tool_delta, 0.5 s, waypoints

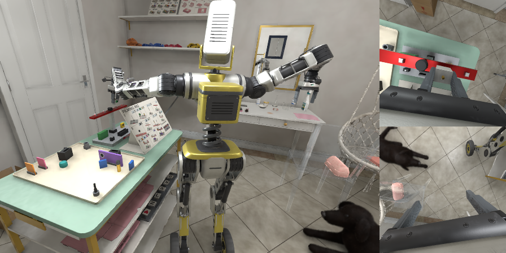R 747 222 1077, 0 100 0, -99 0 -13, 110. L -531 311 1219, -20 98 5, 27 0 96, 35. Base. Camera 560, 2 37 93, 100 -4 0

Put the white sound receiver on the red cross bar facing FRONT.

R500499500 L500500502500500500466 B500500500
